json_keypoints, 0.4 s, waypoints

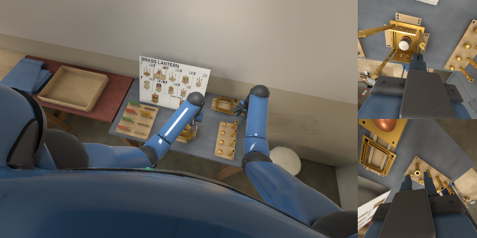R 576 -214 143, 0 0 -100, -71 -71 0, 34. L 476 44 135, 0 0 -100, 0 -100 0, 2. Base. Camera 91 15 940, 43 12 -89, 26 -97 0
{"right": {"points": [576.5, -214.3, 262.8, 595.2, -195.3, 142.7, 557.3, -233.4, 142.8]}, "left": {"points": [476.6, 43.7, 254.8, 476.2, 33.0, 134.8, 476.1, 55.5, 134.9]}, "base": [0.0, 0.0, 0.000]}

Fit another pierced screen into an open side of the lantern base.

{"right": {"points": [576.3, -213.7, 263.0, 595.0, -194.7, 143.0, 557.1, -232.8, 143.0]}, "left": {"points": [475.9, 44.5, 230.2, 475.8, 34.6, 110.2, 475.8, 54.6, 110.2]}}
